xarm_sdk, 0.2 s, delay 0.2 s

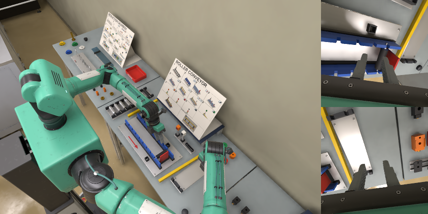R 517 -379 178, -1 -1 -100, -8 -100 1, 36. L 468 -63 110, -1 -39 -92, 8 -92 39, 31. Base. Camera 79 -618 1217, 37 52 -77, 80 -60 -1
right.set_servo_cartesian([517.2, -378.7, 178.3, 179.5, 0.7, -4.7])
right.set_gripper_position(278)
left.set_servo_cartesian([468.2, -62.6, 109.7, 157.3, 2.1, 3.9])
left.set_gripper_position(237)
base.move(0.0, 0.0, 0.0)

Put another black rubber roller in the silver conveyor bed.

right.set_servo_cartesian([517.4, -378.7, 178.3, 179.4, 0.7, -4.7])
left.set_servo_cartesian([537.1, 40.8, 135.8, 165.1, 7.7, 26.3])
